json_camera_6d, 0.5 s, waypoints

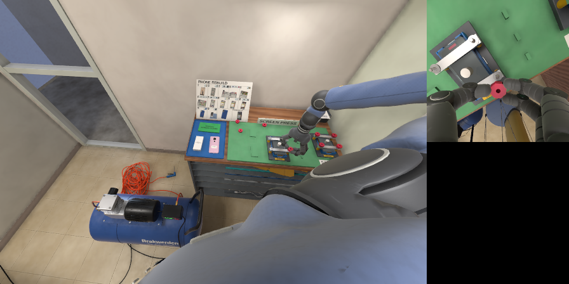R 467 46 960, 0 61 79, 74 53 -42, 20, tips 0 -24 159, 15 19 160, -15 19 160. Base. Head -28 52. Camera 880, -1 -61 -79
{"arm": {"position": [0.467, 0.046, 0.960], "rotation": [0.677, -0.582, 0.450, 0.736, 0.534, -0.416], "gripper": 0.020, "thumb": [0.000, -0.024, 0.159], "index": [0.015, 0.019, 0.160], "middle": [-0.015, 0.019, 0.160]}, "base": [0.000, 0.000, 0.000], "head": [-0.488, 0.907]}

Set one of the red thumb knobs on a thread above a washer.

{"arm": {"position": [0.476, 0.038, 0.972], "rotation": [0.677, -0.582, 0.451, 0.736, 0.535, -0.416], "gripper": 0.006, "thumb": [0.000, -0.019, 0.156], "index": [0.015, 0.015, 0.158], "middle": [-0.015, 0.015, 0.159]}, "base": [0.000, 0.000, 0.000], "head": [-0.487, 0.907]}
